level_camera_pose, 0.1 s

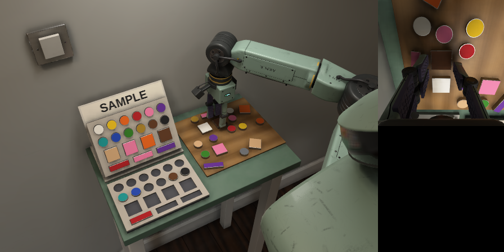R 77 793 811, 0 100 0, 46 0 -89, 40. Base. Camera 833, -1 72 70, 100 1 0
R519698453500600500546500411040 B500500500

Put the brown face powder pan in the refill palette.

R519700453
